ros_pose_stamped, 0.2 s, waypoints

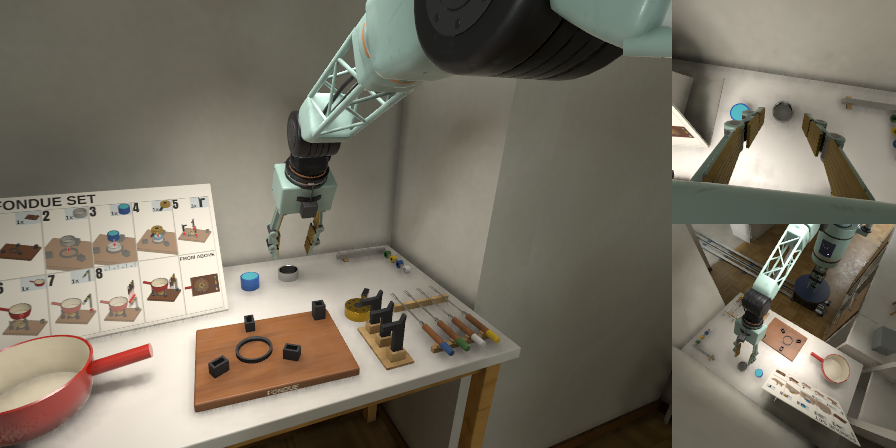R 1285 -1 828, 47 0 -88, 0 -100 0, 76. Camera 462 223 1200, 87 -36 -34, -37 -93 3
pose: {position: {x: 1.2853, y: -0.0011, z: 0.8282}, orientation: {x: -0.970, y: 0.001, z: -0.245, w: 0.001}}
gripper: {position: 0.0758}

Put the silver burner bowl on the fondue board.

pose: {position: {x: 1.3135, y: -0.0006, z: 0.8172}, orientation: {x: -0.955, y: 0.000, z: -0.295, w: -0.001}}
gripper: {position: 0.0756}
